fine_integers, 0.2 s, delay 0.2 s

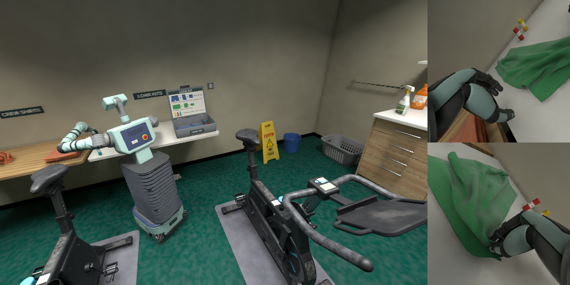R 468 -154 47, 3 -1 -100, 93 -36 3, 1, tips 10 31 105, 18 44 105, 2 44 107. L 606 101 153, 11 -12 -99, -69 70 -16, 39, tips 13 -14 104, 18 -65 105, 4 -66 105. Base. Camera -1369 655 822, 56 -69 -46, -80 -60 -8
46810,-15392,4735,25656,17673,243,65,1034,3090,10475,1792,4385,10486,239,4444,10658,60579,10100,15284,-11647,28521,-2375,3877,1259,-1420,10447,1750,-6537,10504,351,-6577,10506,0,0,0

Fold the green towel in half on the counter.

46824,-15421,4724,25666,17676,250,0,1753,6637,8508,1570,2420,9409,476,2904,9759,61060,4699,10921,-11750,28773,-1564,3968,1250,-1319,10444,1754,-6488,10502,349,-6588,10506,2,-2,-2
